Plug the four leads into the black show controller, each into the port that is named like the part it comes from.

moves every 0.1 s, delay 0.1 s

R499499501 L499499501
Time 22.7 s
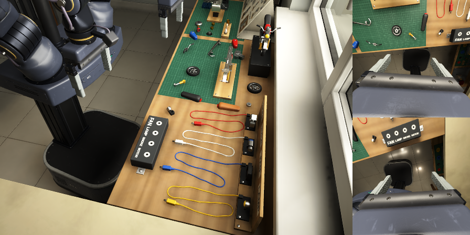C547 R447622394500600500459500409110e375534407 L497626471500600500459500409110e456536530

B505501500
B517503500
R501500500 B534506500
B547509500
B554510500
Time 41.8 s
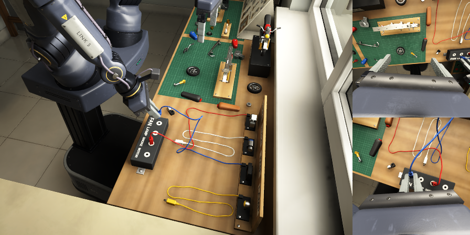C547 R486663403548587512515505401011e428540390 L527626464500600500459500409110e485536523

R498507503499499490500
R498509503500498487500
R498510503500497484500
R499507502500498487500
R499502501500499493500
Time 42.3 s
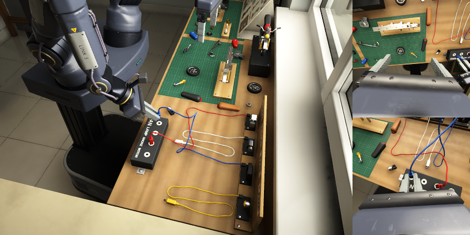C547 R486668405565575514519501402011e443546391 L527626464500600500459500409110e485536523

hold
R500499501500500499500
hold
hold
hold
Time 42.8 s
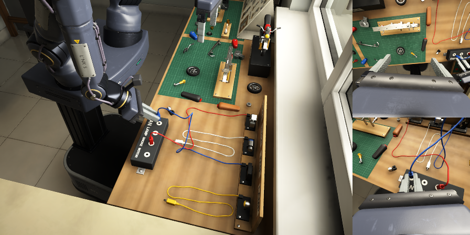C547 R486668405569571514520500402011e447549388 L527626464500600500459500409110e485536523

hold
R499502500
R499506501501500500500
R499507501
R500507500
R499506500
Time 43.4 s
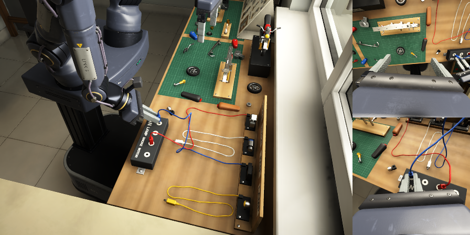C547 R486670405569571515520501402011e449551387 L527626464500600500459500409110e485536523

R499506500
R499508500
R499509500
R499510500
R499510500
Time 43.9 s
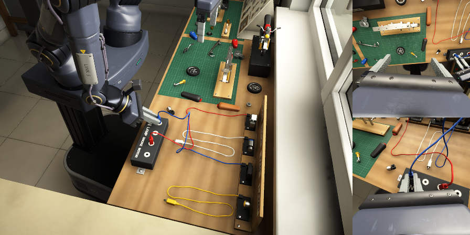C547 R486672405570570515520501402011e452555385 L527626464500600500459500409110e486536523

hold
R499508500
R499504500
R499499500e499494508
R498498500
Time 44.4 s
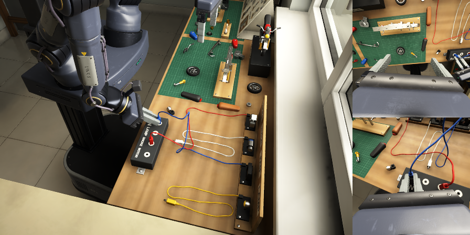C547 R486673405571569515520501402011e453555385 L527626464500600500459500409110e486536523

hold
hold
hold
R499499500
hold
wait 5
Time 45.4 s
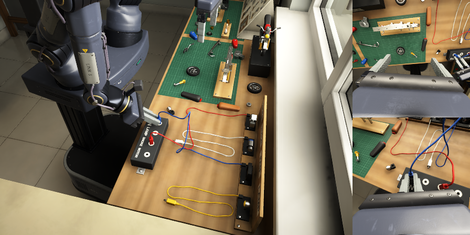C547 R486673405569571515520501402011e453554386 L527626464500600500459500409110e485536523

hold
R499499500500500500513
hold
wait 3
R499496501500501505500
R497491501500503512500
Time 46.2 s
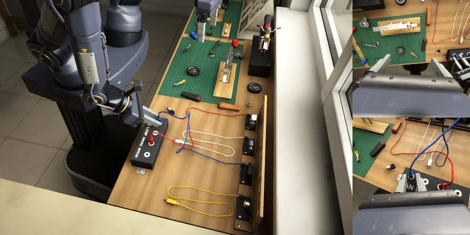C547 R486673405569571515520501402024e453554386 L527626464500600500459500409110e485536523

R496485500500504518500
R494483500500504520500
R495484499500503517500
R496488498500503512500
R497492497500502508500
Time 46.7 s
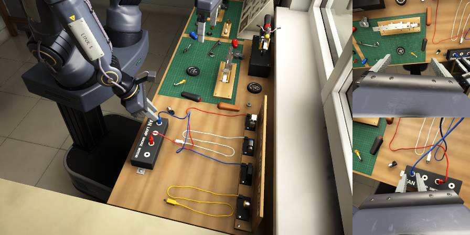C547 R484665405547588512513506401024e434540394 L527626464500600500459500409110e485536523

R498493499500501507500
R499492498499502507500
R499491498499502506500
R501490497500502509500
R504486493500503515500
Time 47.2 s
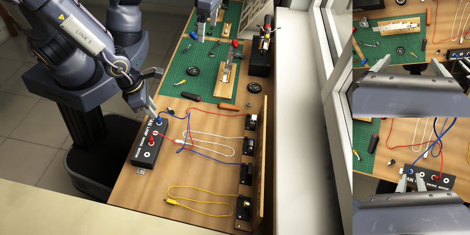C547 R483661403536593509508507401024e421542385 L527626464500600500459500409110e485536523

R508488491501503519500
R513494490501503520500
R516503489501504520500
R517509489500504520500
R515513491500504520500
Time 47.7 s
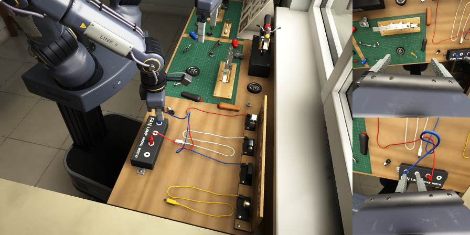C547 R490659397504599510499510400024e428548379 L527626464500600500459500409110e485536523

R515514492499504520500
R513515492499504520500
R513516493500504520500
R513516493500504519500
R512517494500505519500
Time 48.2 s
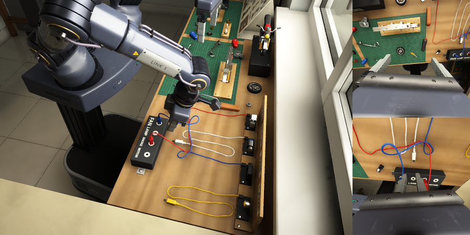C547 R498667393469594511489508401024e452563376 L527626464500600500459500409110e485536523

R509515495499504519500
R507514496499504520500
R505511498500504519500
R503509499500504519500
R501506499500503515500
